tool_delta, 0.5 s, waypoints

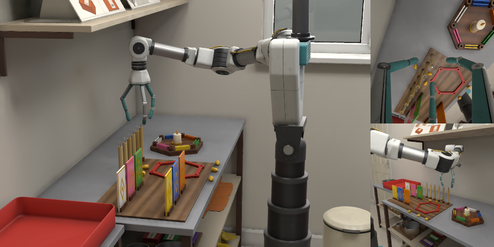R -186 605 2261, 0 100 0, 98 0 -20, 87, tips 0 -50 200, 43 25 199, -43 25 199. Base. Camera 793, 0 27 96, 100 1 0

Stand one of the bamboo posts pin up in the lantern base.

R501500553500500500476t500513500i490494500m510494500 B500500500
